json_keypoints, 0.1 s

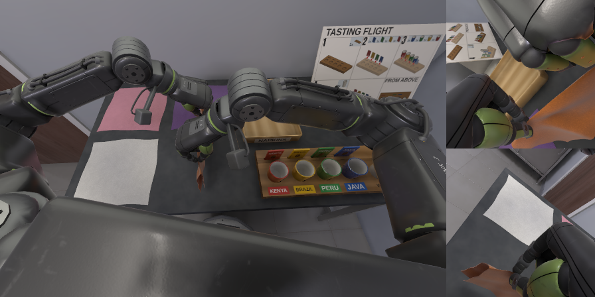R 267 109 151, 0 0 -100, -17 99 0, 0, tips 15 41 122, 16 54 124, 7 45 63, -10 43 56, -22 42 51. L 412 137 151, 27 5 -96, -17 99 0, 0, tips 15 -42 126, 17 -55 126, 7 -45 62, -10 -43 56, -22 -42 50. Base. Head 10 60. Camera 88 13 539, 49 9 -87, 17 -98 0
{"right": {"points": [267.3, 109.3, 271.0, 268.9, 99.4, 151.0, 265.6, 119.1, 151.0], "thumb": [15.4, 41.1, 122.4], "index": [16.5, 54.4, 123.8], "middle": [6.7, 44.7, 62.8], "ring": [-9.9, 43.2, 56.1], "little": [-21.9, 41.6, 51.1]}, "left": {"points": [378.9, 131.0, 266.7, 410.0, 146.5, 151.4, 413.4, 126.8, 151.4], "thumb": [15.3, -41.5, 125.9], "index": [17.0, -54.8, 126.5], "middle": [6.6, -45.2, 62.5], "ring": [-10.0, -43.4, 55.6], "little": [-22.0, -41.9, 50.4]}, "base": [0.0, 0.0, 0.000], "head": [0.174, 1.048]}

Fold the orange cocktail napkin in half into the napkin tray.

{"right": {"points": [291.9, 104.3, 271.0, 293.6, 94.4, 151.0, 290.3, 114.1, 151.0], "thumb": [20.6, 73.9, 104.3], "index": [24.0, 22.3, 103.8], "middle": [6.6, 44.7, 62.6], "ring": [-10.1, 43.5, 56.0], "little": [-21.3, 40.8, 51.1]}, "left": {"points": [401.1, 126.3, 265.7, 434.8, 142.5, 151.3, 438.4, 122.8, 151.3], "thumb": [16.7, -67.3, 115.6], "index": [20.1, -32.0, 116.5], "middle": [6.6, -45.2, 62.6], "ring": [-10.3, -43.8, 55.6], "little": [-21.4, -41.4, 50.7]}, "base": [0.0, 0.1, 0.000], "head": [0.173, 1.047]}
